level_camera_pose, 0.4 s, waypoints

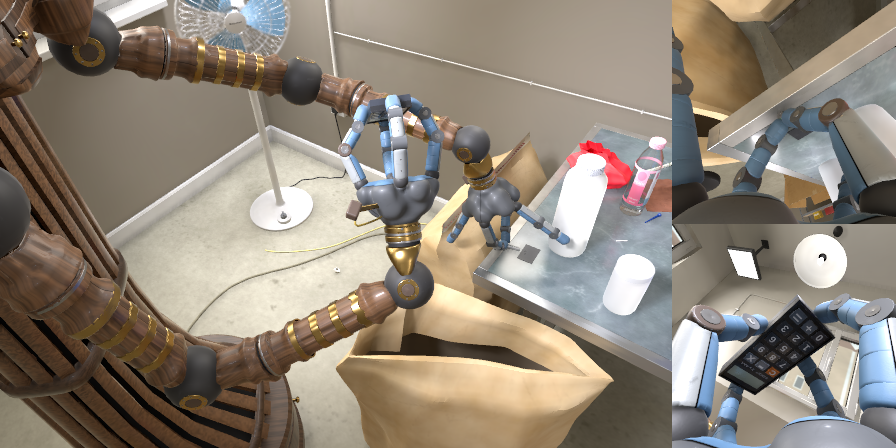R 37 433 697, -5 -79 61, 100 0 7, 55, tips 0 -39 178, 59 1 178, 0 36 179, -96 1 180. L 312 916 842, 32 93 -18, 49 0 87, 0, tips 0 10 174, 138 0 164, 0 -7 172, -139 0 164. Camera 933, -8 69 72, 99 11 0
R509608424495421561600500507055t500500500i500500500m500500500r500500500 L578729460532593482549500587000t500500500i500500500m500500500r500500500

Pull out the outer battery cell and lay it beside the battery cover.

R509608424495421561600500507040t499527487i455504483m502456472r553503498 L578729460532593482548500587027t500514508i505500496m500484509r493500494
